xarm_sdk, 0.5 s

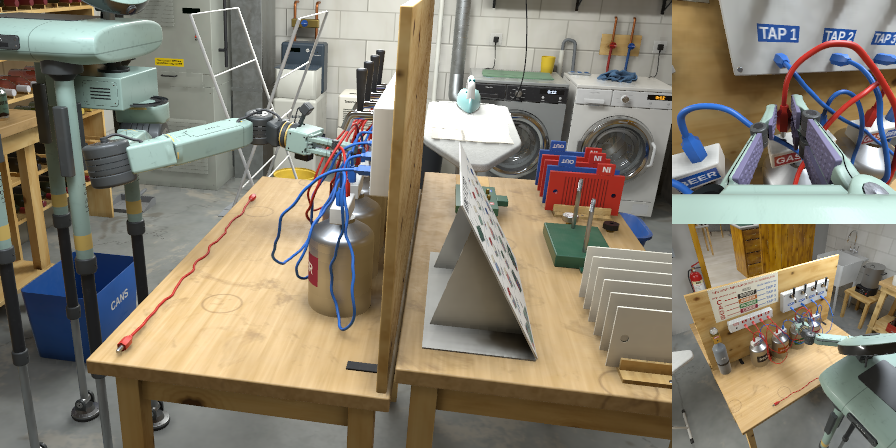R 797 -142 1082, 96 -25 -11, -25 -97 2, 17. Base. Camera 1012 -1553 1458, -16 92 -36, 98 18 3
arm.set_servo_cartesian([797.2, -142.2, 1082.3, 169.3, -83.8, -4.0])
arm.set_gripper_position(122)
base.move(0.0, 0.0, 0.0)

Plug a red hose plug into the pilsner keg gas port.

arm.set_servo_cartesian([796.1, -141.9, 1071.4, 159.5, -84.0, 6.0])
arm.set_gripper_position(2)
